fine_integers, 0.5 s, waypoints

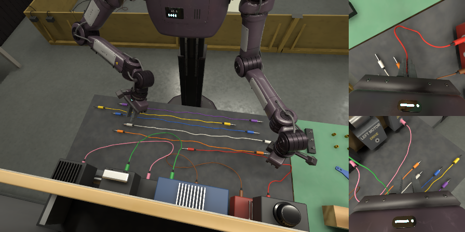R 402 -215 987, 44 -37 -82, -64 -76 0, 24. L 482 415 925, 4 7 -100, 87 -50 0, 3. Base. Camera 732 104 1731, -43 -15 -89, -18 98 -7
40179,-21514,98734,26438,-9654,8312,2374,48235,41487,92544,-26828,-15525,-1112,335,0,0,0

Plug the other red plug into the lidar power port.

40165,-21457,98746,26436,-9661,8313,2374,51585,56549,90122,-29965,-8577,-1228,0,-17,1,3
